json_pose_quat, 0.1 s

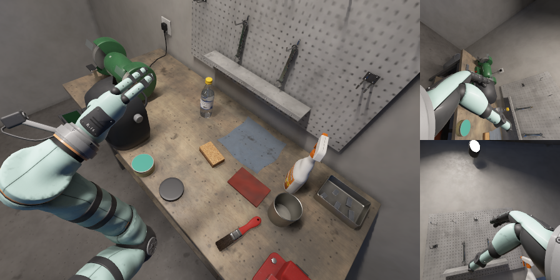R 455 -339 509, 96 -11 -24, 7 -78 62, 81, tips 13 -10 103, 18 89 104, 3 90 105. L 437 -5 421, 54 -83 15, -79 -43 43, 81, tips 13 10 103, 18 -89 104, 3 -89 105. Camera 143 -479 765, 61 -5 -79, 1 -100 8
{"right": {"position": [0.455, -0.339, 0.509], "rotation": [0.244, 0.756, 0.226, 0.564], "gripper": 0.081, "thumb": [0.013, -0.010, 0.103], "index": [0.018, 0.089, 0.104], "middle": [0.003, 0.090, 0.105]}, "left": {"position": [0.437, -0.005, 0.421], "rotation": [0.502, 0.629, -0.177, 0.567], "gripper": 0.081, "thumb": [0.013, 0.010, 0.103], "index": [0.018, -0.089, 0.104], "middle": [0.003, -0.089, 0.105]}}

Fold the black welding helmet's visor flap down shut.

{"right": {"position": [0.468, -0.313, 0.498], "rotation": [0.244, 0.755, 0.300, 0.529]}, "left": {"rotation": [0.502, 0.629, -0.177, 0.568]}}
